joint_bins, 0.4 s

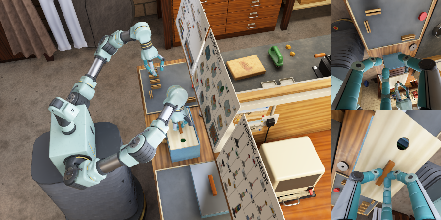R joints 123 9 -104 64 -98 120 12, 540 -40 182, 0 -1 -100, -100 -2 0, 7, tips 0 -16 145, 5 8 142, -5 8 142. L joints 117 55 -79 88 -111 131 18, 478 300 229, 15 -34 -93, 93 38 1, 34, tips 0 40 146, 15 -9 146, -15 -9 147. Torso joints 234. Base. Camera 414 -936 1527, 5 60 -80, 98 -16 -7

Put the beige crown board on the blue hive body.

125 123 128 123 128 126 130 20 128 128 128 128 128 128 128 128 128 128 128 128 128 128 128 128 62 128 128 128 128 128 128 128 128 128 128 128 128 128
